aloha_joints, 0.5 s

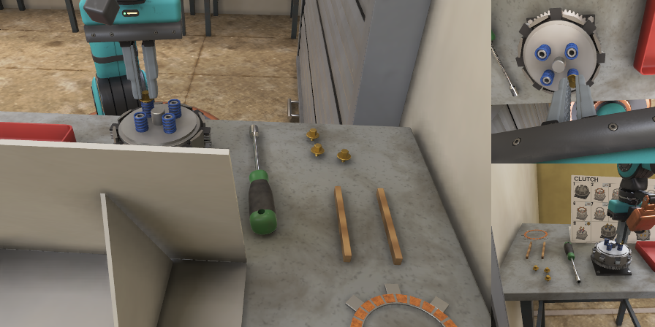R joints -19 -8 112 0 75 -166, 539 166 117, 0 0 -100, 9 -100 0, 9. Camera 1064 285 391, -79 2 -61, 3 100 0
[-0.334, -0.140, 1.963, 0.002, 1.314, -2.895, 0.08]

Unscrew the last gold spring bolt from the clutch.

[-0.332, -0.139, 1.963, 0.004, 1.316, -2.909, 0.00]
